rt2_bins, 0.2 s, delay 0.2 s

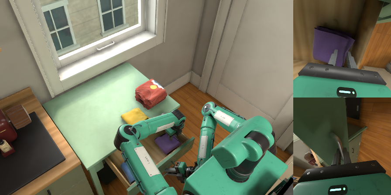R 345 9 672, 74 43 -52, -57 -1 -82, 10. L 487 -165 686, 5 0 -100, 0 -100 0, 30. Base. Camera -13 468 1912, 52 -43 -74, -64 -77 1

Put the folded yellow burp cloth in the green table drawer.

0 128 128 128 128 128 128 255 129 129 140 127 128 128 179 128 128 128
